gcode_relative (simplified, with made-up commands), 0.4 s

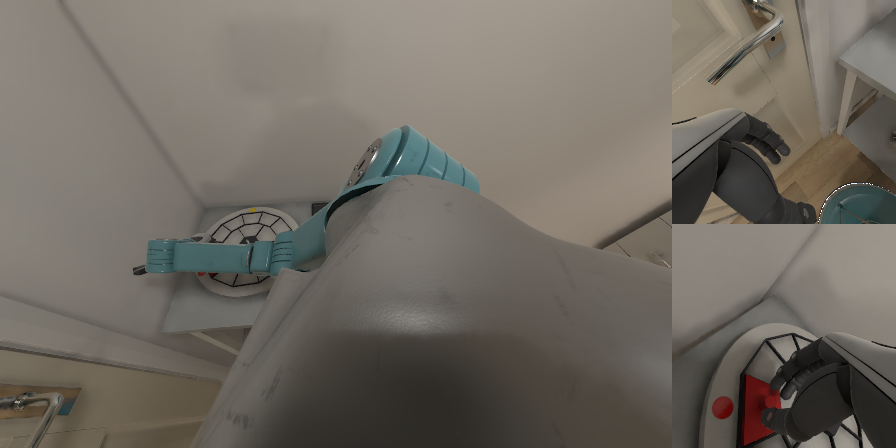R 530 -289 59, 0 1 -100, 39 -92 0, 20, tips 16 29 124, 24 64 125, 7 64 125. L 312 109 172, -37 -30 -88, -87 -22 44, 60, tips 15 -9 124, 21 -84 125, 4 -84 125. Base. Head -73 52. Camera 57 -72 671, 18 -59 -78, -96 -29 0

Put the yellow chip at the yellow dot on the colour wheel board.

T1 G91 G1 X-51.1 Y-67.2 Z27.3 A-0.1 B-0.2 C7.1 S27.2
T2 G91 G1 X0.0 Y0.0 Z0.0 A0.0 B0.0 C0.0 S60.0
